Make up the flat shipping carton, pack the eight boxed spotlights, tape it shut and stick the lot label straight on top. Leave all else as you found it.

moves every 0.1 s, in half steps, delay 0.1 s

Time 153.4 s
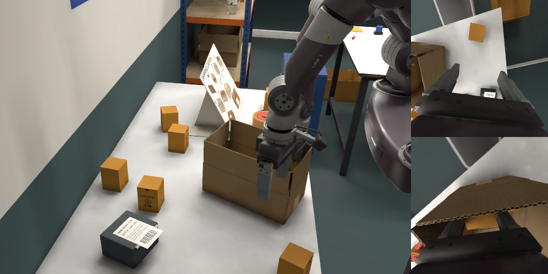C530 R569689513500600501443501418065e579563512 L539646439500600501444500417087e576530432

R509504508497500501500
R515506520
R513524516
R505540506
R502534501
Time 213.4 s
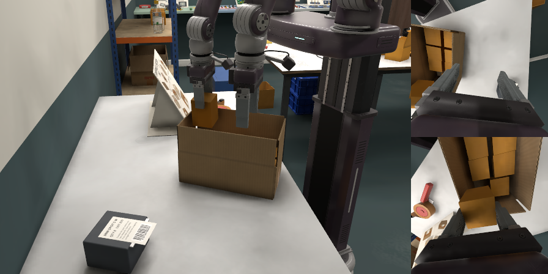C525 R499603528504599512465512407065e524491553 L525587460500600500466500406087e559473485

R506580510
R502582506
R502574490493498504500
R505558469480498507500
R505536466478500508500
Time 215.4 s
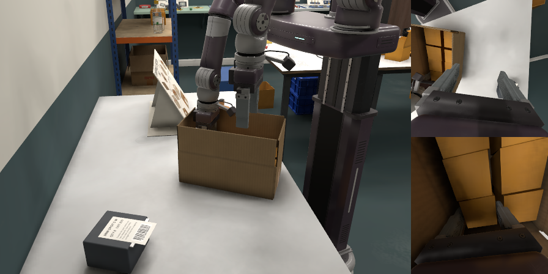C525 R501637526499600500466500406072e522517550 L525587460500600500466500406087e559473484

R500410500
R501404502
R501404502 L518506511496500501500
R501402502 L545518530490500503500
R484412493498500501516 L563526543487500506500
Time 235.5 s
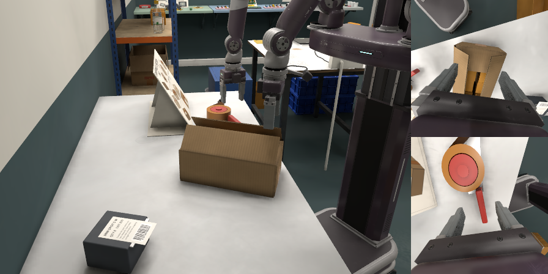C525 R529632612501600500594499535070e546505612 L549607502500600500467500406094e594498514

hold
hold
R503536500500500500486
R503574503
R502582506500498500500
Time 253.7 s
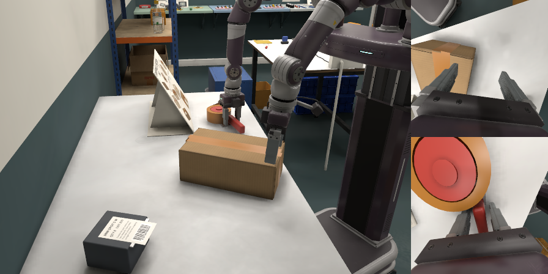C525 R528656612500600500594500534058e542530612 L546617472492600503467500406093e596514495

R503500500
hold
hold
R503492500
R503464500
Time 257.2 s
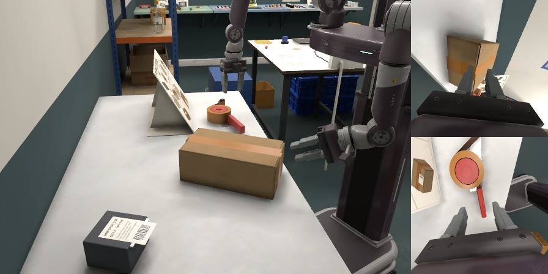C525 R529619612500600500594500534058e550496612 L564624487416540536464408518029e619532475

L572520547513560512500
L566510543509546508500
L537502521504522502500
L507500505
hold
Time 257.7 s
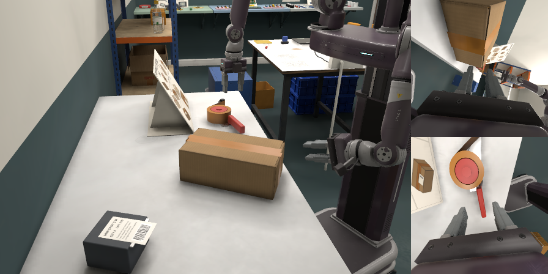C525 R529619612500600500594500534058e550496612 L575627494431531565478405521029e631547480

hold
hold
B501501499
B505505497
B511510494
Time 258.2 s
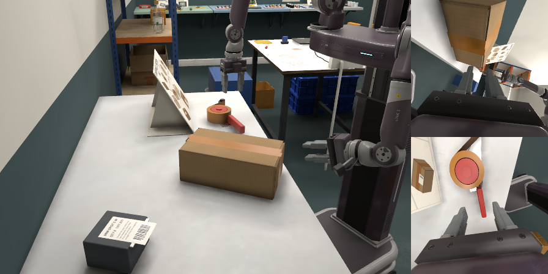C525 R529619612500600500594500534058e550496612 L575627494431531565478405521029e631547480

B517514491
B522518489
B527523486
L502500499 B532527483
B537530481
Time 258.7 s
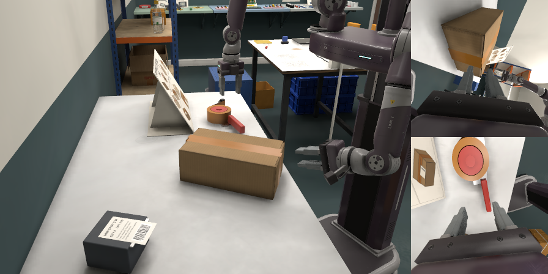C525 R525620603500600500595500530058e547496603 L566628483434531568478405522029e623548468

B541534479
B544537477
B548539475
B550541474
B553543473
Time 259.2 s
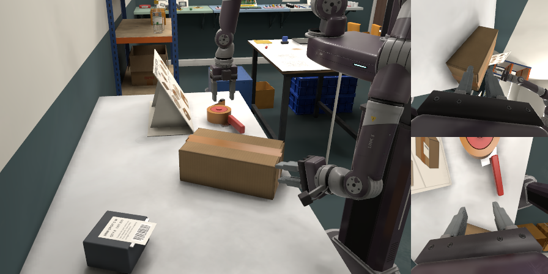C525 R517619585500600500598500522058e539496584 L548628462440531574480405524029e604548444

B555545472
B555545471
B556546470
B555545471
B554544472
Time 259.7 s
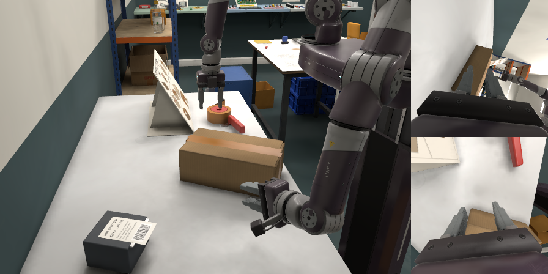C525 R504619563500600500599500511058e527496561 L521628438448531580483405526029e576548414

B553544472
B552543473
B550540475
B547538476
B542535478
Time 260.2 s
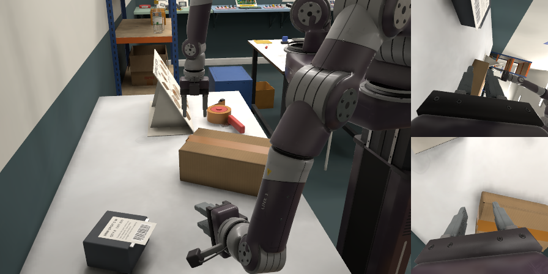C525 R490619545500600500600500501058e512496539 L494628418457531585486405527029e545547388

B538532480
B534528482
B530524484
B525521487
B519517490
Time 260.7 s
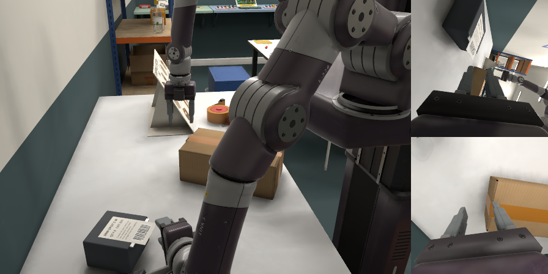C525 R480619533500600500600500494058e501496526 L475628406463531588488405528029e523547372

B514512492
B509507495
hold
hold
hold
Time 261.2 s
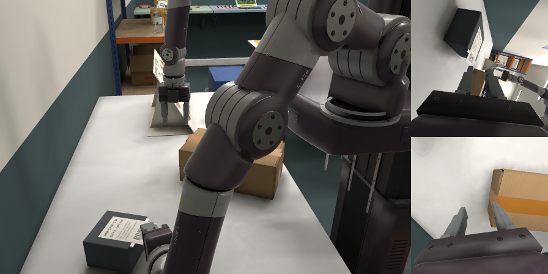C525 R476619530500600500600500492058e496496521 L469628403465531588488405529029e515547367

hold
hold
hold
hold
hold
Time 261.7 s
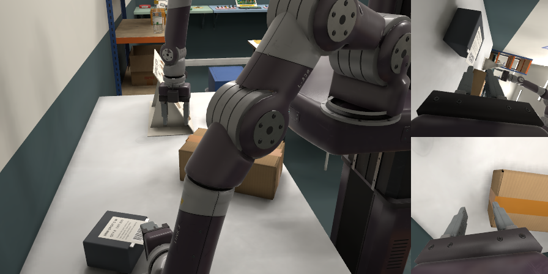C525 R476620530500600500600500492058e496496521 L469628403464531588488405529029e515548367

L501502502501500502500
L500520506514500507500
L498538510528500511500
L499548511532500512500
L499546514530500514500
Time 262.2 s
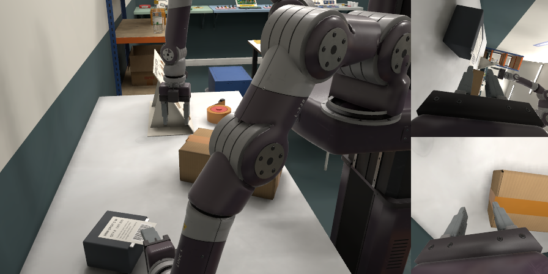C525 R477619530500600500600500492058e496496521 L469634405464517592493401516029e515559367

L495530525522500510500
L490514538512498505500
L485506544507496502500
L485504544504498502500
L491502526
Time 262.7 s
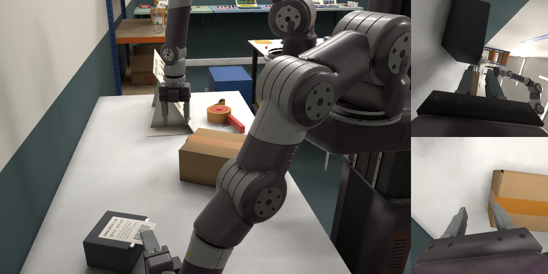C525 R477619530500600500600500492058e496496521 L466640414464501593499400501029e518580374

hold
hold
L502498499500498500470
L502498499
hold
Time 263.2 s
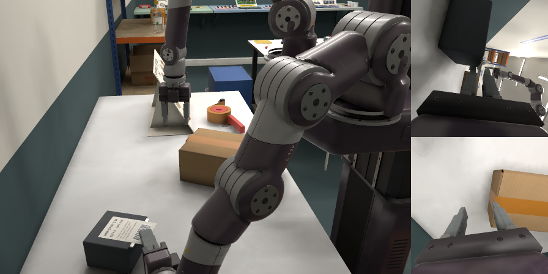C525 R477619530500600500600500492058e496496521 L465640416463500593500400500003e518581376

hold
hold
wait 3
L502492499
L502468499
L502442499
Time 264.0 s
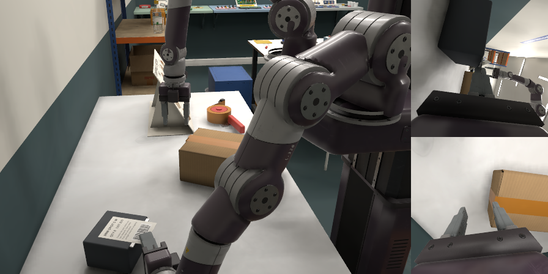C525 R477620530500600500600500492058e496496521 L465640416463500593500400500000e517580376

L502430499
L503432500501502502500
L503458500
L503482500
hold
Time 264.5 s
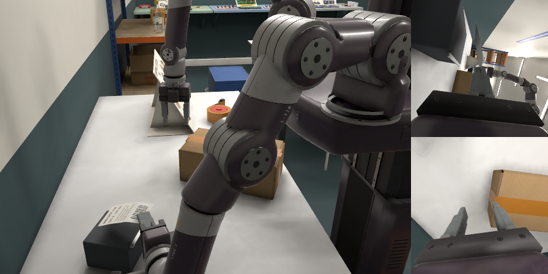C525 R477620530500600500600500492058e496496521 L465625416463501593500400501000e513563374

hold
R488492468500526500482
R476486436500552500500
R472484424500562500500
R472486424498564501500
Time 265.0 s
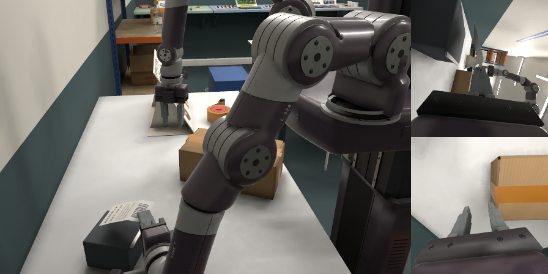C525 R474618524500600500596500473040e495495515 L465625416464500593500400500000e513563374

R472486424498562501500
R473484426498562501500
R471484427498562501500
R470484425498562501500 L502494509
R472484424497564500500 L502476548500506500500
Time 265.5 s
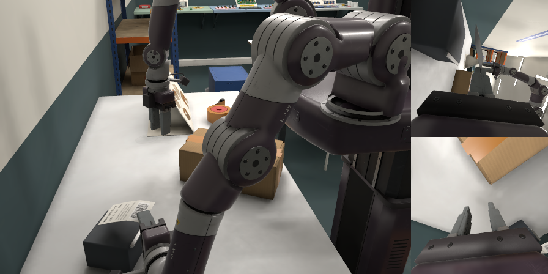C525 R466615503500600501565501424040e492493500 L465625416464500593500400500000e513563374

R472484424497564500500 L505458591500512500500
R470486425498562501500 L515460616500514500500
R471486427498562501500 L526472623500516500500
R470484425498564501500 L524476619500518500500
R472484424498562501500 L513476607501516502500
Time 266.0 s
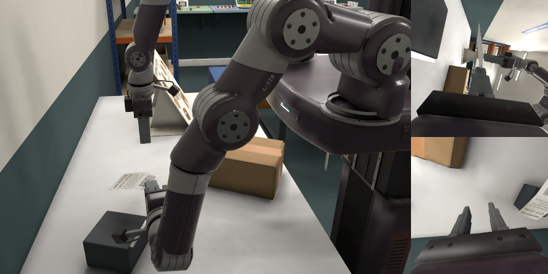C525 R457611483500600501511501401040e491493486 L468618440473500596500400500000e508553388

R472486424498562501500 L508484567
R474486430498558501500
R485490455498536501500
R497496484498512501500 L502498499
R500498500
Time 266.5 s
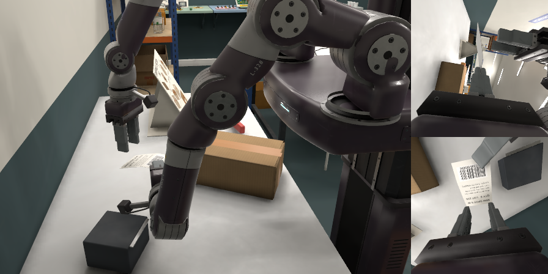C525 R450608465500600501461501408040e491495476 L469615454480500598500400500000e506551398

hold
R501498502
hold
L502498499
R502498499 L500498497
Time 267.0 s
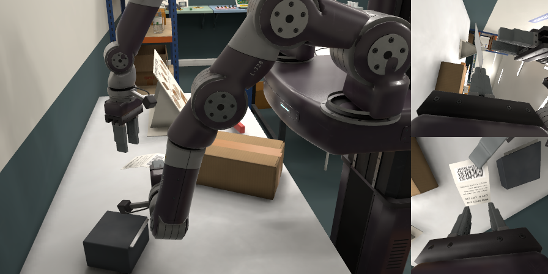C525 R450608465500600500460500408040e491496476 L469615454480500598500400500000e506551398

hold
L501498502
hold
hold
B498499500
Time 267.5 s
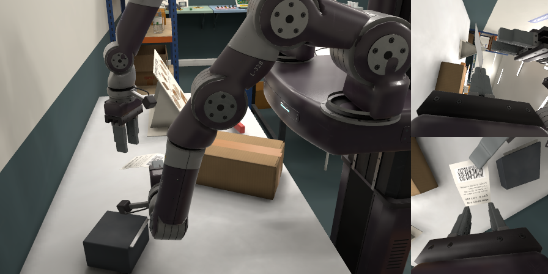C525 R450608465500600500460500408040e491496476 L469614454480500598500400500000e506551398

B490495501
B480489502
R508496503498500501500 B470484502
B460479503
B453475504
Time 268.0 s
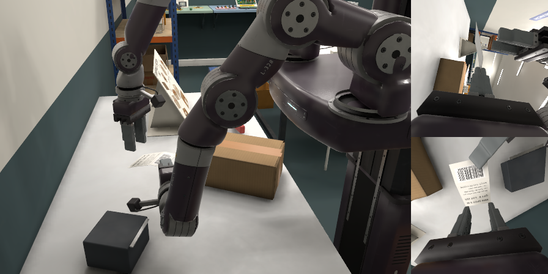C525 R457608469500600501461501408040e499495481 L476615458479499598500400499000e514551403

B447471504
B444470504
B443469505
B445470505
B446471504
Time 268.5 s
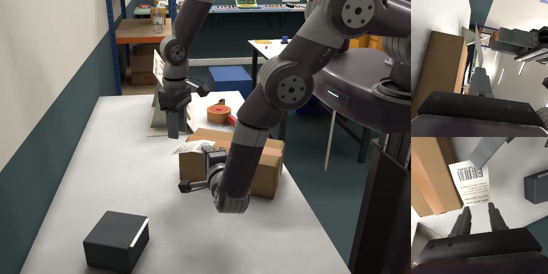C525 R484608486500600500462500407040e524495498 L503614476478500597501400500000e541551420

B451474503
B458477503
B467482503
R497500497 B476487502
B487493501
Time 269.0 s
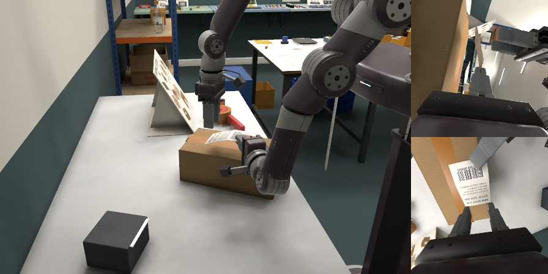C525 R506608502500600500464500407040e546496514 L526614492476500597501400500000e564551436

hold
hold
hold
hold
hold
